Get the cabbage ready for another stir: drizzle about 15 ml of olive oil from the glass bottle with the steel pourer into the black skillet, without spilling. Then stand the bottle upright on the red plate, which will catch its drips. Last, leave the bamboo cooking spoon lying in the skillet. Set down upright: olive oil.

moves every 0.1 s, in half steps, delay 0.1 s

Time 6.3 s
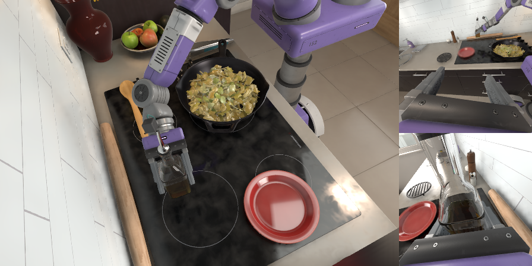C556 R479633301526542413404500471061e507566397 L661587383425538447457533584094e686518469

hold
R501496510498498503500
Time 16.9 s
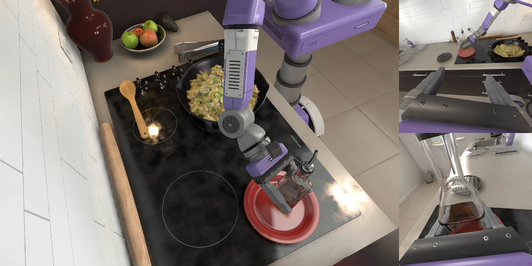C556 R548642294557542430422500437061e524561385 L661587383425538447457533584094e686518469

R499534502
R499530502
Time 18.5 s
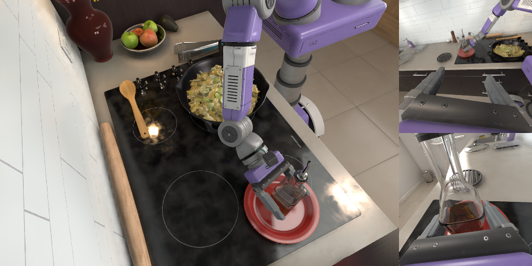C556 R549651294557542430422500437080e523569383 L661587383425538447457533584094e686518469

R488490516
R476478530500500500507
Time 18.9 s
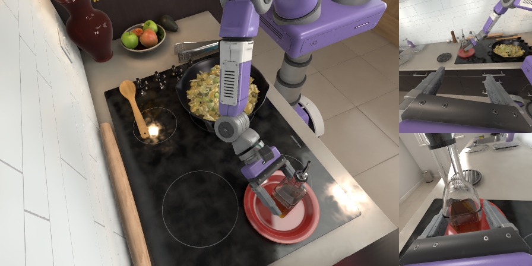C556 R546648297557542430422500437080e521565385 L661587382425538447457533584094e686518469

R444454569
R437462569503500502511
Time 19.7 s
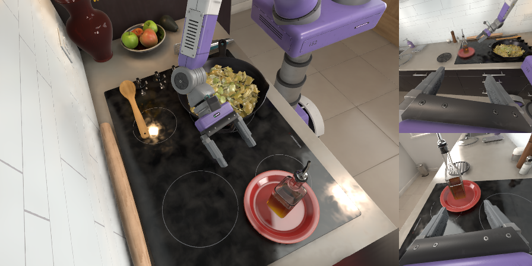C556 R515639325551552431419501441084e512548401 L661587383425538447457533584094e686518469

R412508560513506509500
R412508560513508509496
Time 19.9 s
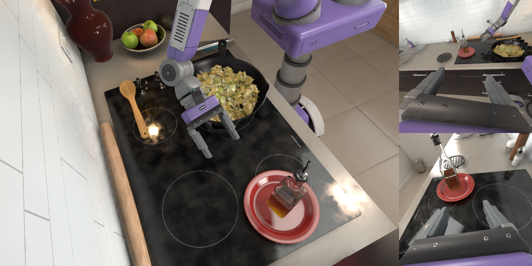C556 R505639331547557433418501443080e510547404 L661587383425538447457533584094e686518469

R413508561513508509500
R413508561513506509496
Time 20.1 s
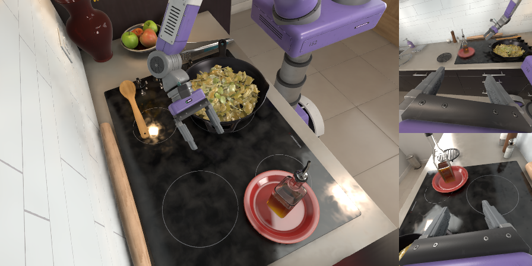C556 R495640338543562434416501446076e509547406 L661587383425538447457533584094e686518469

R412508560512506508500
R412508560513508506496
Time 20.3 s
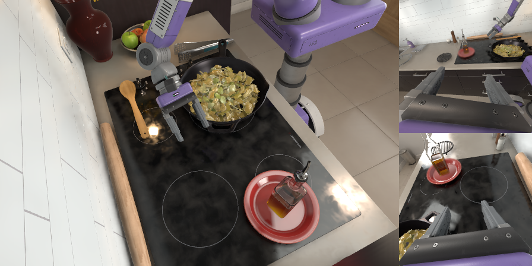C556 R485641345540566436415501448072e507548408 L661587383425538447457533584094e686518469

R413508561515508507500
R413508561513508509497
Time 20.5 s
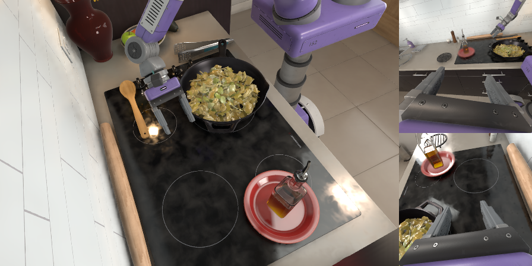C556 R475642351536570439413502450068e504550409 L661587383425538447457533584094e686518469

R412508560511508509500
R414512559512506508496
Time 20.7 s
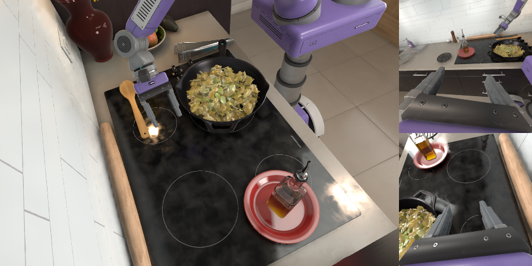C556 R466643358532574441412501453065e502552411 L661587383425538447457533584094e686518469

R418520557512506508500
R424532551510506506500
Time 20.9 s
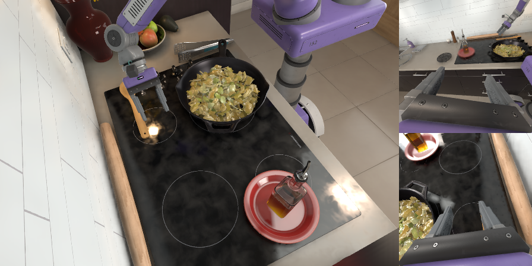C556 R456644364529578444411501455061e499556413 L661587383425538447457533584094e686518469

R433544545507504504500
R446554539503502502496
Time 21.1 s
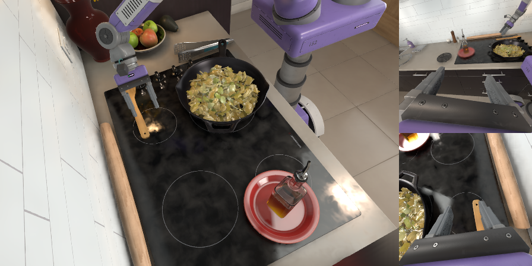C556 R447647370526581447410500457061e496562415 L661587383425538447457533584094e686518469

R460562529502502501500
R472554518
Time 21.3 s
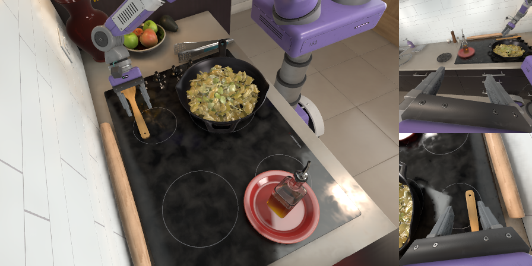C556 R441653374525582448409500458057e492571417 L661587383425538447457533584094e686518469

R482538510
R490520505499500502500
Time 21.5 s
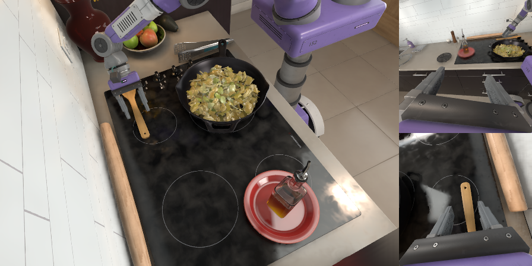C556 R438659376524582448409501458057e490579420 L661587383425538447457533584094e686518469

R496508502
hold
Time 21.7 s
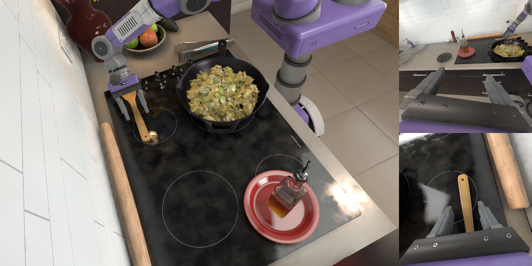C556 R437662377524582448409500458057e489582421 L661587383425538447457533584094e686518469

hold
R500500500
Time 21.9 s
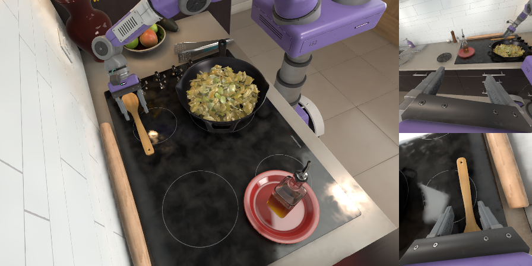C556 R437662377524582448409500458057e489582421 L661587383425538447457533584094e686518469

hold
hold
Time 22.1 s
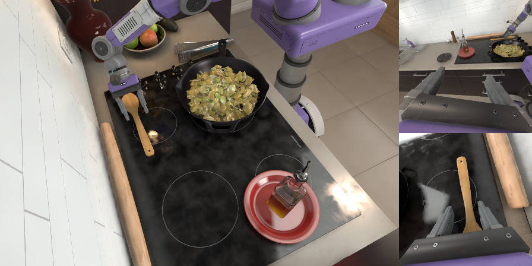C556 R437662377524582448409500458057e489582421 L661587383425538447457533584094e686518469

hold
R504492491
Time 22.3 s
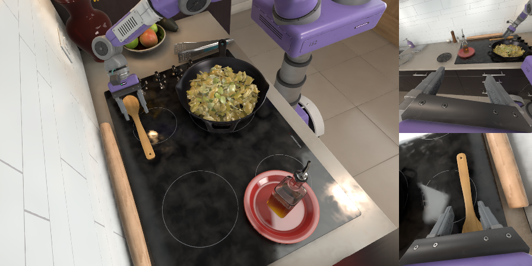C556 R437662377524582448409500458057e489582421 L661587383425538447457533584094e686518469

R507482478
R514478457
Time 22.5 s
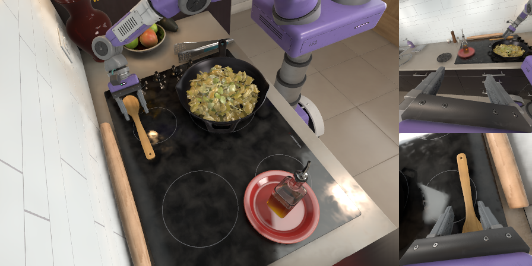C556 R437661377524582448409500458057e489582420 L661587383425538447457533584094e686518469

R521482438
R522500433
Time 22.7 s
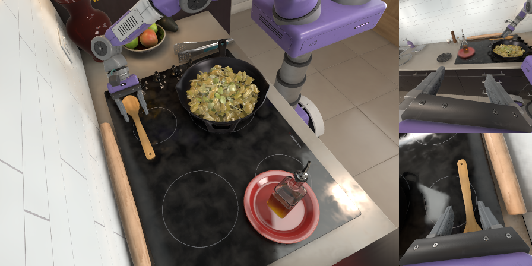C556 R438659372524582448409500458057e491579418 L661587383425538447457533584094e686518469

R517516444500502500500
R510522466
